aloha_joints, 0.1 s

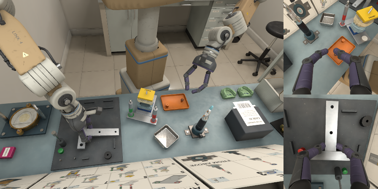R joints 58 56 -101 79 -44 -4 130, 336 -411 34, 5 13 -99, 94 -33 1, 24, tips 0 -21 145, 0 20 146. L joints 37 30 -78 98 -25 -30 142, 360 31 103, 32 -59 -74, -88 -48 0, 12, tips 0 15 146, 0 -14 147. Torso joints 709. Base. Camera 677 -377 630, -55 30 -78, 44 90 4
[0.648, 0.527, -1.365, 1.709, -0.437, -0.519, 2.482, 0.10, 0.000, 0.015, 0.146, 0.000, -0.014, 0.147, 1.017, 0.973, -1.770, 1.379, -0.761, -0.073, 2.268, 0.19, 0.000, -0.021, 0.145, 0.000, 0.020, 0.146, 0.709, 0.000, 0.000, 0.000]

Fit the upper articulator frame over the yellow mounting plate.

[0.648, 0.527, -1.365, 1.709, -0.437, -0.519, 2.482, 0.10, 0.000, 0.015, 0.146, 0.000, -0.015, 0.147, 1.036, 0.994, -1.761, 1.415, -0.788, -0.080, 2.279, 0.07, 0.000, -0.001, 0.138, 0.000, -0.007, 0.134, 0.709, 0.000, 0.000, 0.000]
